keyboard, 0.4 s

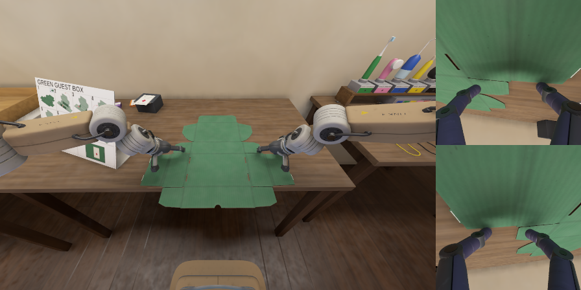R 220 463 434, -11 81 57, -99 -14 0, 53, tips 0 -35 146, 0 35 147. L -204 461 431, 11 81 57, -99 15 -1, 89, tips 0 53 146, 0 -53 146. Base. Head 0 44. Camera 484, 0 70 72, 100 0 0

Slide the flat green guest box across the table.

R> s40 z2 thumb 0 -1 0 L> s39
